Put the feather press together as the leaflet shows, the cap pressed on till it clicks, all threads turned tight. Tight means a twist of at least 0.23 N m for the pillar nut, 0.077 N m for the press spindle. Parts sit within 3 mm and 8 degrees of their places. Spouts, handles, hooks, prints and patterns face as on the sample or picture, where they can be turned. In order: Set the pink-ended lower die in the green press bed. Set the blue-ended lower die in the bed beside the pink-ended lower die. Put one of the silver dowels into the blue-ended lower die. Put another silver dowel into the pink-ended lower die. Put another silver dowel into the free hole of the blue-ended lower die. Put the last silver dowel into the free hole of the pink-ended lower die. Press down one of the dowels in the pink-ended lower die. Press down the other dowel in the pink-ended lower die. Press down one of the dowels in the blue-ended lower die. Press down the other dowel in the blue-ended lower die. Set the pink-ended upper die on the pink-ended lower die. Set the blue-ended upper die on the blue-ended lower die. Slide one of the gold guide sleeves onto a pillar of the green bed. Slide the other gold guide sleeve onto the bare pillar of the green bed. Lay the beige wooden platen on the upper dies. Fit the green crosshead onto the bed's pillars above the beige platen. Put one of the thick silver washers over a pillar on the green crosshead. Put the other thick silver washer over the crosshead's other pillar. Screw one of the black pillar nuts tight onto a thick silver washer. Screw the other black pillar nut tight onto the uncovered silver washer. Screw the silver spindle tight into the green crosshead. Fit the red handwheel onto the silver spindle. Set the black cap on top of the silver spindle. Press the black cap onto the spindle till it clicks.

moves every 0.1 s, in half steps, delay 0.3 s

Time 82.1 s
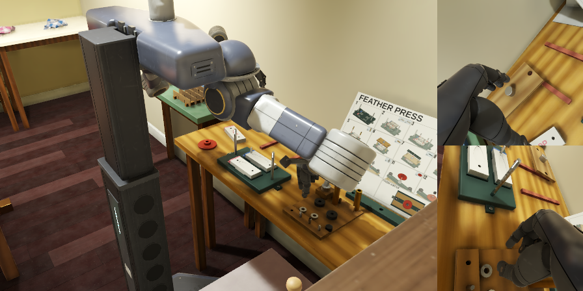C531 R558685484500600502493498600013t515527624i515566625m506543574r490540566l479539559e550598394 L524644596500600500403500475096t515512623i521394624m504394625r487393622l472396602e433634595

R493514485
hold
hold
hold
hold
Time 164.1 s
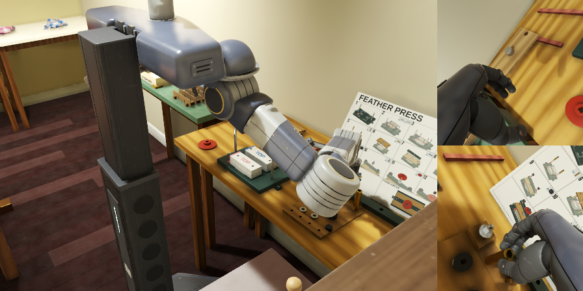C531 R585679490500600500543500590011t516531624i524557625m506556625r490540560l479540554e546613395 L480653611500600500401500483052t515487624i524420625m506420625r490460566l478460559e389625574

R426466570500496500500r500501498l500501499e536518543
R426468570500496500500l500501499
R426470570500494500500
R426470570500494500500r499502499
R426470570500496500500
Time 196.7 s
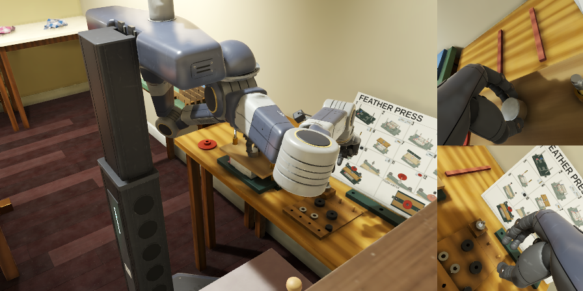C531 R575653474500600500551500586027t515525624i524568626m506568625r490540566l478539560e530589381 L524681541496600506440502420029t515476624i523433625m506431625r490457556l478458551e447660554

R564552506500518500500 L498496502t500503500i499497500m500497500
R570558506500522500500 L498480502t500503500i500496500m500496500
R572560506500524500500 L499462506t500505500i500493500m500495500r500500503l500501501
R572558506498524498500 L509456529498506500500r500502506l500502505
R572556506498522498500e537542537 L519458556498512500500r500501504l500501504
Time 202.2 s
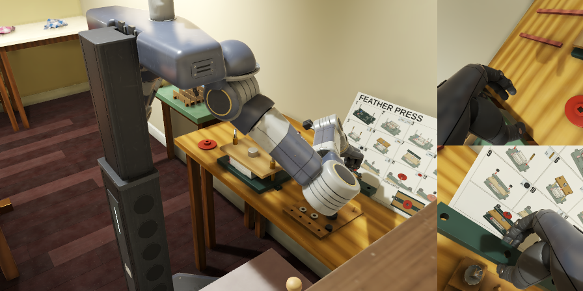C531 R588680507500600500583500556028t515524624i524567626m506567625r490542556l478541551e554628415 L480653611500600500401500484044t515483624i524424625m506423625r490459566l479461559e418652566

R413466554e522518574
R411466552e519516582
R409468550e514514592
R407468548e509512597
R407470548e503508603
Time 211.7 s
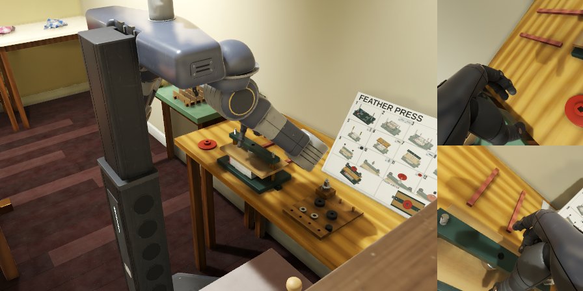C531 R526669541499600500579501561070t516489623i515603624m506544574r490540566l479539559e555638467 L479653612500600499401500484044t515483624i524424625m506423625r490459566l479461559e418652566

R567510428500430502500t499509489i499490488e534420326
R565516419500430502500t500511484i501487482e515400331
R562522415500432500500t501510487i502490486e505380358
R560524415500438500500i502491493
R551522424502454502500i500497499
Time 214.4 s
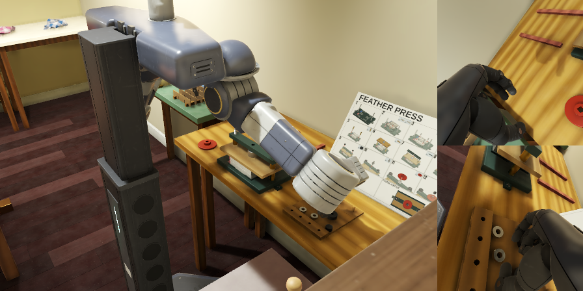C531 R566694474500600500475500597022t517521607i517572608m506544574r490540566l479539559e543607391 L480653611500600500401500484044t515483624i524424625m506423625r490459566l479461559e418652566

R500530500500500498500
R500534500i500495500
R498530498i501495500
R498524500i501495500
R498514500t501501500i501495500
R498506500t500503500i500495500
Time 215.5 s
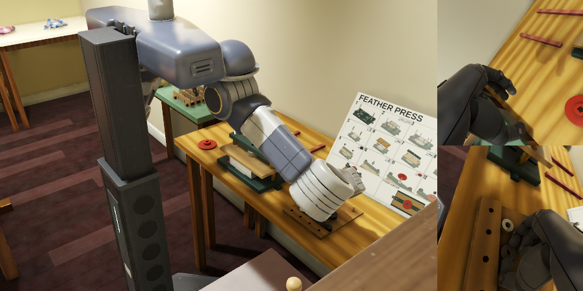C531 R566703474500600500475500597010t517528607i518562608m506544574r490540566l479539559e542613392 L479653611500600500401500484044t515483624i524424625m506423625r490459566l479461559e418652566

Rt500505498i501493497m500500497r500500497l501501498
Rm500500497r500500497l501501498
R498498500m500500497r500500497l501501498
R495478506t501504498m500500497r500500497l500500498e510480499
R489452513
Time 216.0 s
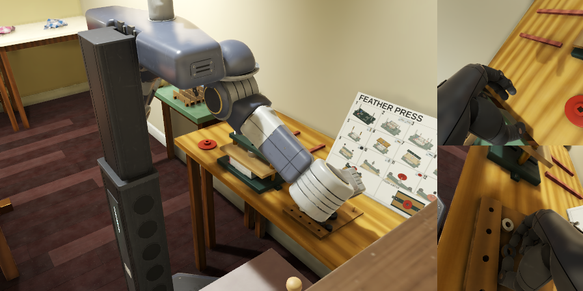C531 R566703474500600500475500597008t517530606i518562608m506544569r490540562l479540556e542613393 L479653611500600500401500484044t515483624i524424625m506423625r490459566l479461559e418652566

R477432532m500500497r500501497l500500498
R466424549
R458428563t500505497i501492497m500501497l500501498e546446522
R454434570e557446537
R451440574r499501499e558454547
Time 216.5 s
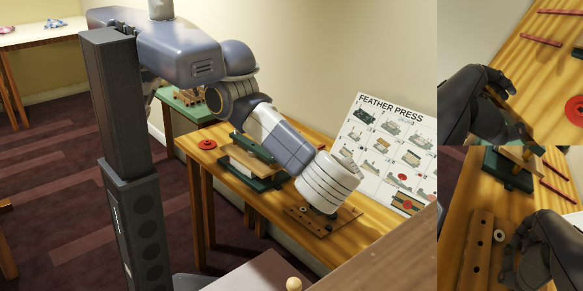C531 R563692479500600500475500597007t518530607i518561608m506544565r490540558l479541553e547604392 L480653611500600500401500484044t515483624i524424625m506423625r490459566l479461559e418652566

R449446578e561458560
R447452580
R447456580r500502499
R447460582
R444466583
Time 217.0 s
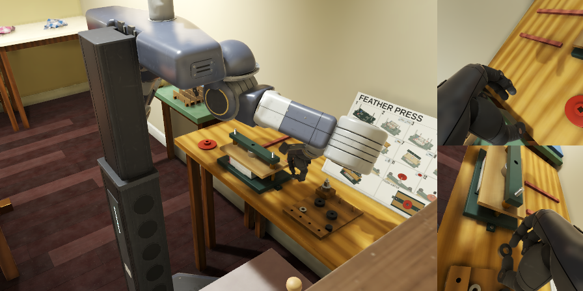C531 R551676499501600500474501597007t518531607i518561608m506545563r490542556l478541551e563591407 L480653611500600500401500484044t515483624i524424625m506423625r490459566l479461559e417652566

R442470585
R444474585e531526603
R444478585e525524607
R442482585e514526614
R442486587e506524615
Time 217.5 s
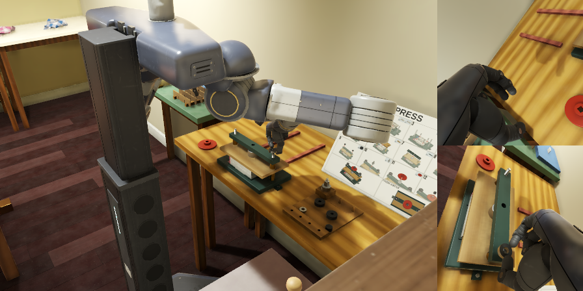C531 R536666522501600500474500597007t518531607i518561608m506545563r490543556l478541551e574594432 L480653611500600500401500484044t515483624i524424625m506423625r490459566l479461559e418652566

R442490587e496518616
R442498585e484522613
R442504583e476520606
R449514576e472518594
R458522563
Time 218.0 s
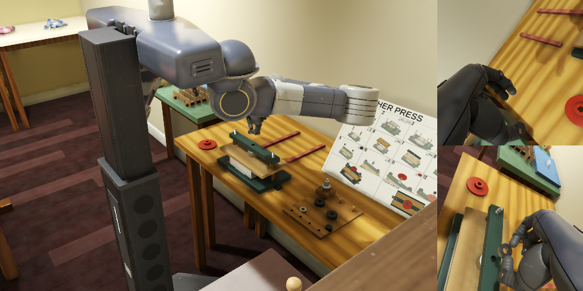C531 R521662547500600499475501597007t518531607i518561608m506545563r490543556l478541551e575600463 L479653612500600500401500484044t515483624i524424625m506423625r490459566l479461559e418652566

R475528538
R487528515
R496518500
R500506496
hold
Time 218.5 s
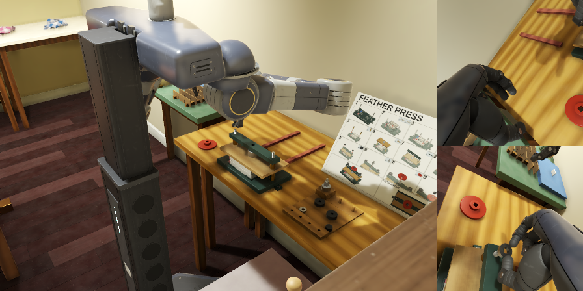C531 R510668564500600499475501597007t518531607i518561608m506545563r490543556l478541551e568606480 L479653612500600499401500484044t515483624i524424625m506423625r490459566l479461559e417652566

hold
R504498498506500505500
R508500501509500509500
R506502499
R502504496502500502500
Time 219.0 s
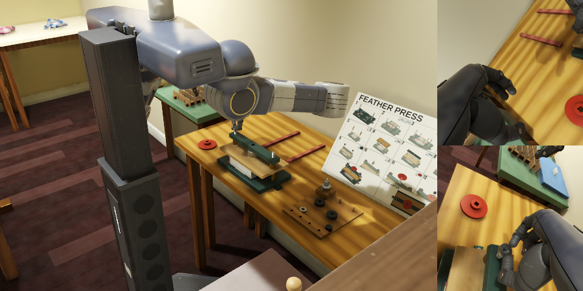C531 R510670564500600500475500597007t518531607i518561608m506545563r490543556l478541551e569607479 L479653612500600499401500484044t515483624i524424625m506423625r490459566l479461559e418652566

R500504498
R500504498t499504498i502492496
R498506498
R498506498
hold
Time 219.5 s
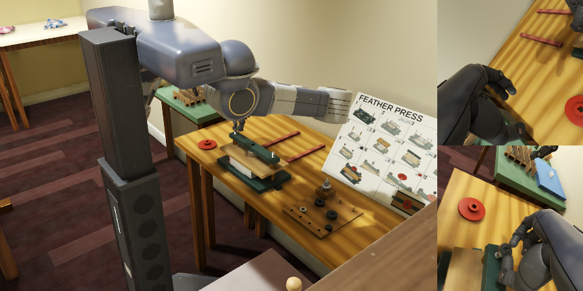C531 R511671564496600504475495597007t518531607i518561608m506545563r490543556l478541551e569609477 L479653611500600500401500484044t515483624i524424625m506423625r490459566l479461559e418652566

hold
hold
hold
hold
R498498496
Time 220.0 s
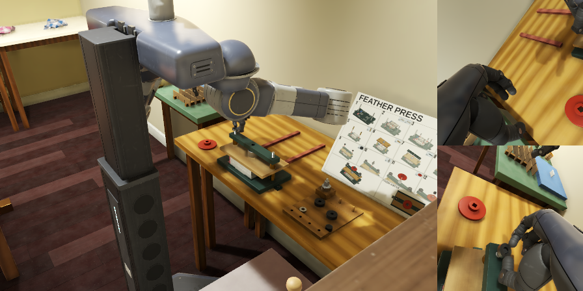C531 R511672564496600504475495597007t517531607i519561608m506545563r490543556l478541551e569610477 L479653612500600499401500484044t515483624i524424625m506423625r490459566l479461559e417652566

hold
hold
R498512496505500494500
R498524496507500491500
R498520496505500492500e496510502
R500510498
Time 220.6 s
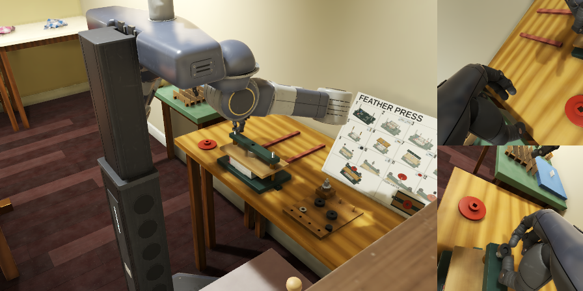C531 R511673564498600505475495597007t517531607i519561608m506545563r490543556l478541551e569611476 L479653612500600499401500484044t515483624i524424625m506423625r490459566l479461559e417652566

R500504498
hold
hold
Rt500502499i500496498
R500500498t500500501i500499500
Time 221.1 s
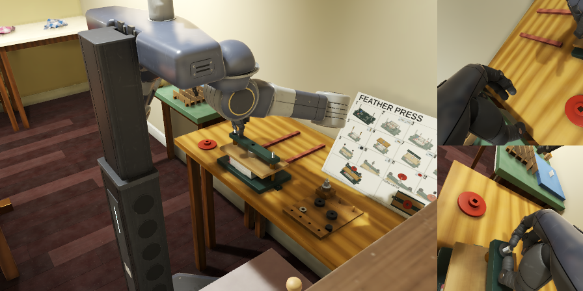C531 R511675564501600507474493596007t517531607i519561608m506545563r490543556l478541551e568612476 L479653612500600500401500484044t515483624i524424625m506423625r490459566l479461559e417652566

Rt500498500i500502500
R500496498t500497500i500503500
R498476496t500495500i500506500m500500501
R501456492t500491500i499510500m500499505r500499502l501498503
R514446473500496500500t500494499m500500506r500498506l500498505
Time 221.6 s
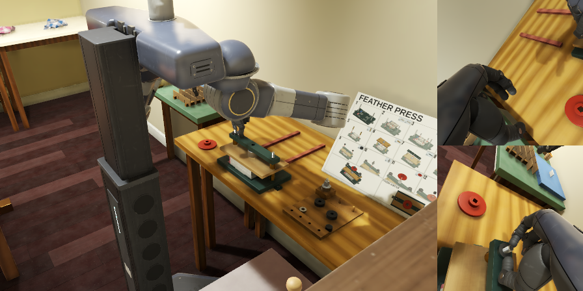C531 R511675564501600507474494596009t517529607i519562608m506545563r490543556l478541551e568612477 L479653612500600499401500484044t515483624i524424625m506423625r490459566l479461559e418652566

R529446448498494500500i499505499m500500506r500498504l500499504
R545460424498492500500m500500506r500499506l500500502e533450421
R552478408498490502500i499501500m500499505r500499505l501500502e529454398
R555492402498490502500e520458387
R555502402498490500500m500500502e510456386
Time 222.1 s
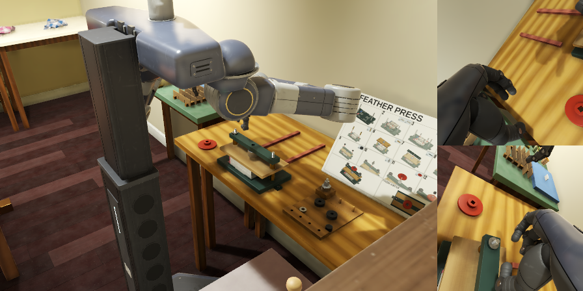C531 R517663554501600506471494595021t517522606i517572607m506544570r490541561l478540555e574602466 L479653612500600499401500484044t515483624i524424625m506423625r490459566l479461559e418652566

R555510402498488500500r500500501l500500502e498458389
R555514404496488500500
R555520404496488500500l500500502
R555526406496488500500
R555530406496488500500
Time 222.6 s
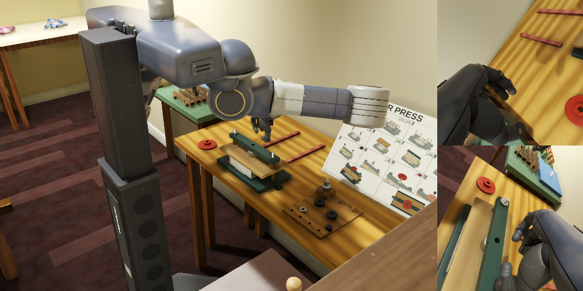C531 R532664528500600505461496592021t517522606i517572608m506544574r490540566l478539558e575592435 L479653611500600499401500484044t515483624i524424625m506423625r490459566l479461559e418652566

R552534408496488500500
R550540410498488500500e449530419
R548544412498488500500e448532431
R548552416498488500500e452534448
R545558422496488498500e461532462
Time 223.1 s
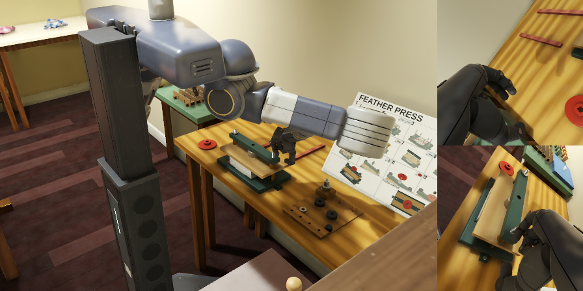C531 R547673503499600502452498588021t517522606i517572608m506544574r490540566l478539559e563595408 L480653611500600500401500484044t515483624i524424625m506423625r490459566l479461559e418652566

R538564433496490498500e472534479
R529564448498492500500e481532490
R517552469498494500500
R505538486
R500520498
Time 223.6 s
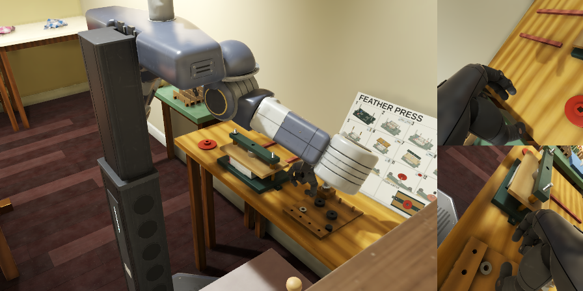C531 R558689484499600501444499583021t517522606i517572608m506544574r490540566l478539559e553605398 L480653611500600500401500484044t515483624i524424625m506423625r490459566l479461559e418652566

R500506500
hold
hold
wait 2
R498498502
hold
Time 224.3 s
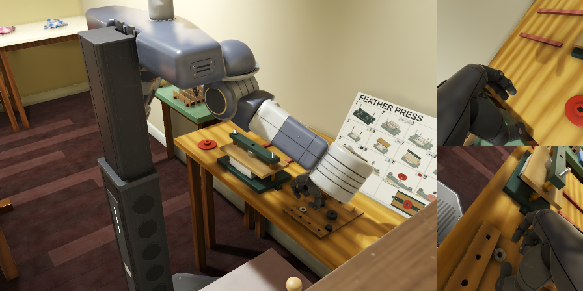C531 R559694482500600500443500582021t517522606i517572608m506544574r490540566l478539559e553608399 L480653611500600500401500484044t515483624i524424625m506423625r490459566l479461559e418652566

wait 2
R498516498t500505500i500495500
R498530500
R498534500i501495500
R500530498500498498500i501495500
R500522498i501495500
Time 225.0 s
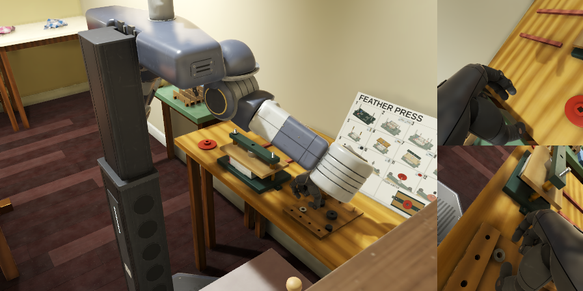C531 R559697482500600500443500582018t517524606i517570608m506544574r490540566l478539559e553610400 L480653611500600500401500484044t515483624i524424625m506423625r490459566l479461559e418652566

R498514500t500501500i500495500
R498508500t500503500i500495500
Rt501504500i501495500
Rt500500499i500499499
Rt501502499i501497498m500500498r500500499l501500499
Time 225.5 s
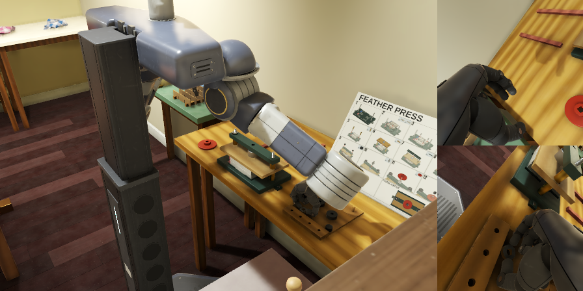C531 R559703482500600500443500582011t517527606i518563608m506544574r490540566l478539559e552614401 L480653611500600500401500484044t515483624i524424625m506423625r490459566l479461559e418652566

Rt501505498i501495497m500500497r500500497l501500497
Rm500500497
Rt500504498m500500497r500500497
Rm500500497r500500497l500500498
R498496500t499503498i501494497m500500497l500500498
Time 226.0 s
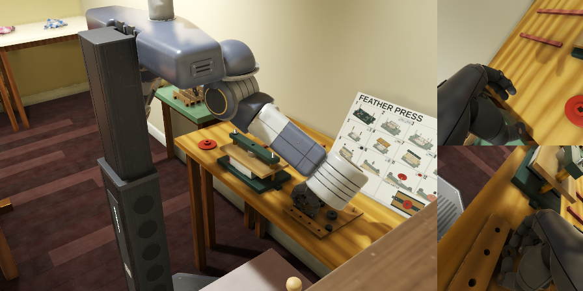C531 R559703482500600500443500582008t518529606i518562608m506544572r490540564l479539557e552614401 L480653611500600500401500484044t515483624i524424625m506423625r490459566l479461559e418652566

R495480508m500500497r500500497l500501498e508486501
R490458517e514474501
R479440536m500500497r500501497l500501498e523466508
R469430553e533460517
R466426563m500500497r500501498l500501498e540458528
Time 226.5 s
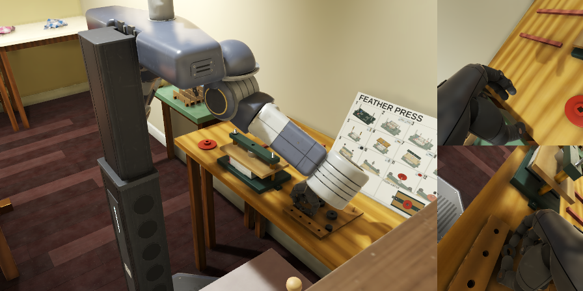C531 R559700483500600500443500582008t518530606i518562608m507544567r490540560l479540554e553611401 L480653611500600500401500484044t515483624i524424625m506423625r490459566l479461559e418652566

R466426565e541462538
R464428565e540464544
R462430567m500501499r499501499l500501499e542460552
R462434569e541462560
R462442571e538468568
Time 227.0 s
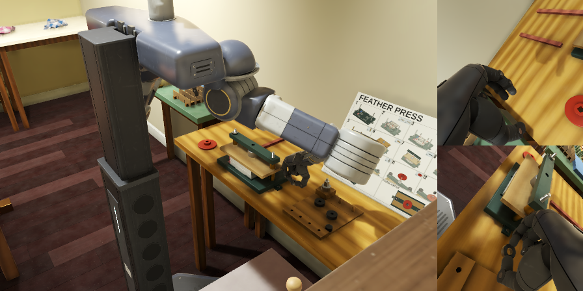C531 R551681499500600499442501582008t518530606i518562608m507544564r490541557l478541552e564600410 L480653611500600500401500484044t515483624i524424625m506423625r490459566l479461559e418652566

R464458565t498503498r500502499e532476569
R469478555e525486562
R481504534
R491522515502500500500
R496518502
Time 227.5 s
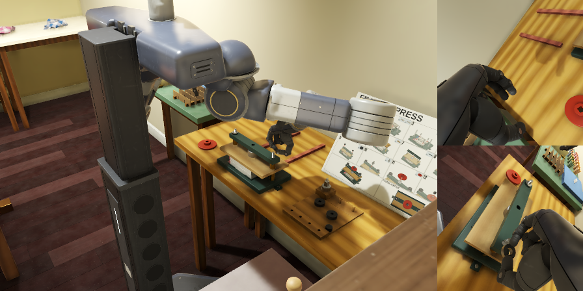C531 R541667517501600499442501582008t518530606i518562608m507545563r490543556l478542551e573592427 L480653612500600500401500484044t515483624i524424625m506423625r490459566l479461559e418652566

hold
R500500496
hold
hold
hold
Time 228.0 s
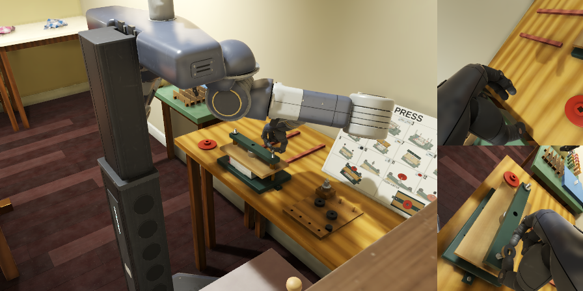C531 R539669521500600500442500582008t517530606i518562608m507545563r490543556l478542551e574594430 L480653611500600500401500484044t515483624i524424625m506423625r490459566l479461559e418652566

R498504500500500496500
R498506500501500494500
R498506498499500494500
R498506498
R498506498500500500500
